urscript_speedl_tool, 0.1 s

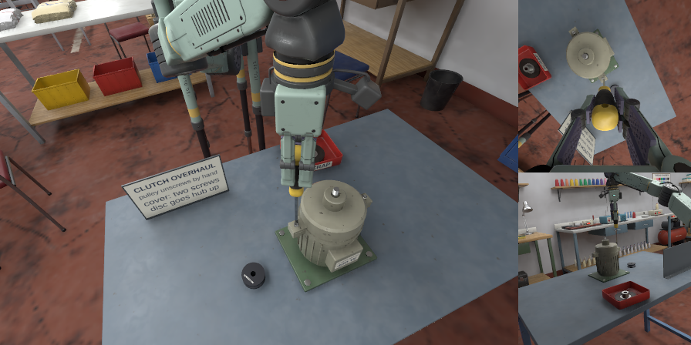R 38 285 269, 0 100 0, -18 0 -98, 31. Base. Camera 628, -6 74 67, 100 8 0

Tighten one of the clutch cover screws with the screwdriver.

speedl(in_tool([0.011, -0.004, 0.002, 0.01, 0.00, -1.99]), a=5)
rq_move(209)
set_base([0.000, 0.000, 0.00])
